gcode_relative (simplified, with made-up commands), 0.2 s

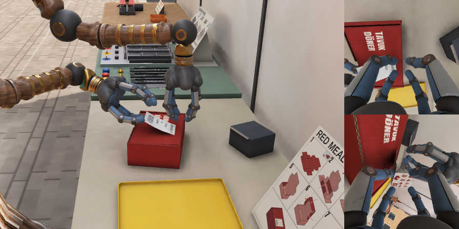R 595 -38 157, 83 -46 -31, 5 -49 87, 62, tips 0 -41 179, 41 0 179, 0 41 179, -41 0 179. L 721 -29 134, 2 0 -100, 87 49 1, 38, tips 0 29 179, 28 0 179, 0 -29 179, -28 0 179. Base. Camera 486 -1291 705, 14 90 -41, 99 -14 3

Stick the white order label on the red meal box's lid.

T1 G91 G1 X-2.5 Y0.6 Z-5.8 A0.0 B0.0 C0.0 S62.0
T2 G91 G1 X-11.6 Y-18.4 Z-5.8 A0.0 B0.0 C0.0 S38.6
